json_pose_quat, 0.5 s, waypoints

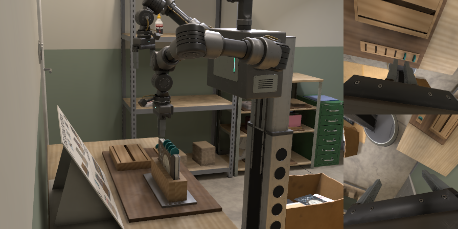R 431 -219 336, 0 0 -100, 82 57 0, 110. L 461 88 101, 0 0 -100, -10 -99 0, 17. Base. Camera 1042 1605 578, -37 -90 -24, -93 38 1
{"right": {"position": [0.431, -0.219, 0.336], "rotation": [0.002, 0.463, 0.887, -0.001], "gripper": 0.110}, "left": {"position": [0.461, 0.088, 0.101], "rotation": [0.000, -0.999, 0.052, 0.001], "gripper": 0.017}, "base": [0.000, 0.000, 0.000]}

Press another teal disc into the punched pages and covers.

{"left": {"position": [0.456, 0.072, 0.071], "rotation": [-0.001, -0.999, 0.052, 0.000]}}
